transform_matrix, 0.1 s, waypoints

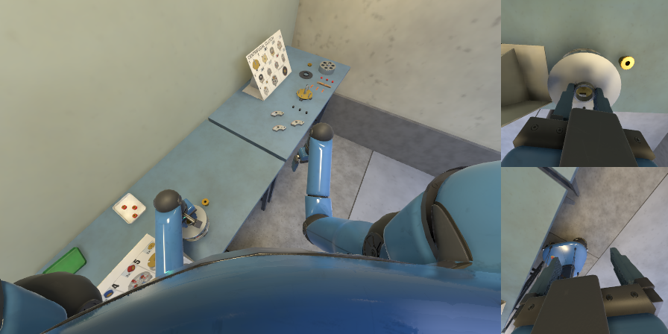R 475 -324 179, 0 0 -100, 0 -100 0, 94. L 333 206 130, 1 0 -100, 62 -79 1, 39. Base. Camera 96 -11 895, 50 -8 -86, -17 -99 0
right matrix: 1.000 0.000 0.003 0.475 0.000 -1.000 -0.001 -0.324 0.003 0.001 -1.000 0.179; gripper: 0.094
left matrix: 0.785 0.619 0.006 0.333 0.619 -0.785 -0.002 0.206 0.004 0.005 -1.000 0.130; gripper: 0.039
base: 0.000 0.000 0.000

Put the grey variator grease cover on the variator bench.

left matrix: 0.865 0.501 0.002 0.373 0.501 -0.865 -0.003 0.140 0.000 0.003 -1.000 0.141; gripper: 0.027
